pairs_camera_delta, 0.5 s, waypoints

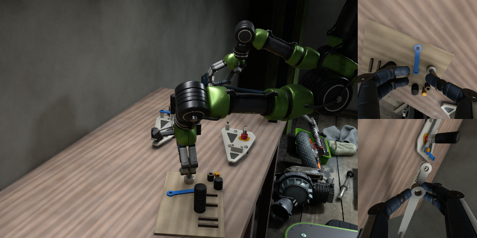R 144 -157 1406, -70 61 37, -71 -51 -49, 19, tips 0 -19 144, 12 18 146, -12 18 147. L 16 135 932, 0 91 42, -19 -41 89, 28, tips 0 23 130, 12 -22 131, -12 -22 131. Base. Camera 596, 0 -91 -41

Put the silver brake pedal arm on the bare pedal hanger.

R: position x=+12 y=+27 z=-52 rotation rx=+23.1 ry=-22.8 rz=-20.5 grip=-15 thumb thumb_x=+0 thumb_y=+28 thumb_z=-14 index index_x=+0 index_y=-23 index_z=-10 middle middle_x=+0 middle_y=-25 middle_z=-12 | L: position x=-1 y=+43 z=+18 rotation rx=-0.3 ry=-0.1 rz=+0.2 thumb thumb_x=+0 thumb_y=+0 thumb_z=+0 index index_x=+0 index_y=+1 index_z=+0 middle middle_x=+0 middle_y=+0 middle_z=+0 | base forward=+0 left=+0 turn_left=+0.0
